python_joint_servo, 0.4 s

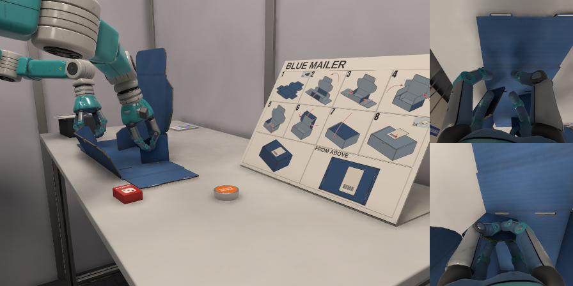R joints 74 27 -79 77 -117 72 119, 551 -87 50, 30 -1 -95, -62 76 -20, 1, tips 0 -7 121, 7 0 122, 0 7 124, -7 0 121. L joints 51 49 -56 97 -103 76 100, 464 200 46, 3 -26 -97, 66 73 -17, 45, tips 0 30 122, 28 0 122, 0 -28 122, -28 0 122. Torso joints 519. Base. Camera 247 -930 244, 50 84 -21, 85 -52 -2
right.servo_j([1.292, 0.471, -1.386, 1.342, -2.039, 1.250, 2.073])
right.gripper.move(0.001)
right.move_thumb(0.000, -0.007, 0.121)
right.move_index(0.007, 0.000, 0.122)
right.move_middle(0.000, 0.007, 0.124)
right.move_ring(-0.007, 0.000, 0.121)
left.servo_j([0.887, 0.859, -0.981, 1.690, -1.805, 1.323, 1.743])
left.gripper.move(0.045)
left.move_thumb(0.000, 0.030, 0.122)
left.move_index(0.028, 0.000, 0.122)
left.move_middle(0.000, -0.028, 0.122)
left.move_ring(-0.028, 0.000, 0.122)
torso.move(0.519)
base.move(0.000, 0.000, 0.000)

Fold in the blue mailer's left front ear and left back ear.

right.servo_j([1.284, 0.457, -1.393, 1.317, -2.027, 1.244, 2.048])
right.gripper.move(0.000)
right.move_thumb(0.000, 0.018, 0.102)
right.move_index(-0.028, 0.000, 0.088)
right.move_middle(0.000, -0.030, 0.087)
right.move_ring(0.027, 0.000, 0.090)
left.servo_j([0.968, 0.722, -1.010, 1.578, -1.829, 1.349, 1.784])
left.gripper.move(0.051)
left.move_thumb(0.000, 0.032, 0.123)
left.move_index(0.032, 0.000, 0.123)
left.move_middle(0.000, -0.032, 0.123)
left.move_ring(-0.032, 0.000, 0.123)
